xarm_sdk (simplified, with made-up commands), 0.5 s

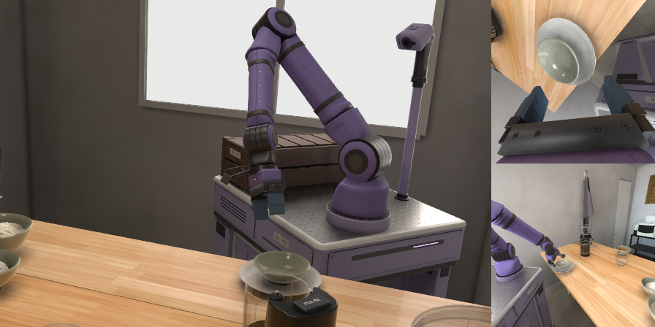R 316 -438 1052, 46 -6 -89, -88 12 -47, 94. Camera 1406 -1115 1513, -85 47 -25, 47 88 6
arm.set_servo_cartesian([316.2, -437.7, 1051.9, -152.3, 0.1, -97.4])
arm.set_gripper_position(846)

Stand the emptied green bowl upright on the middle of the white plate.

finish()
